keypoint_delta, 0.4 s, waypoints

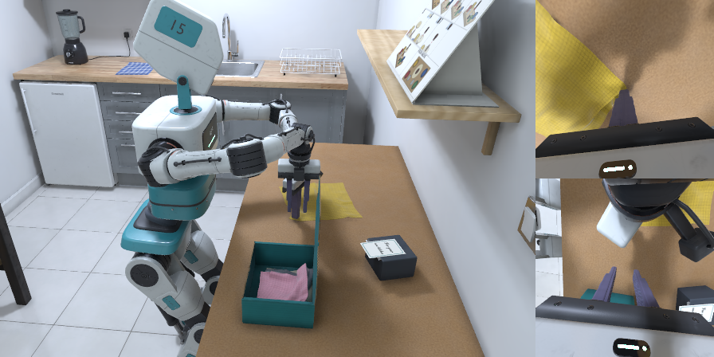R 99 743 1204, 0 100 0, 100 0 -6, 39. L 105 852 1334, 0 100 1, -51 1 -86, 0. Base. Camera 1673, 0 47 88, 100 0 0

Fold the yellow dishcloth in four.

R499509518500501498500501501 L499475516490499484508500510 B500500500
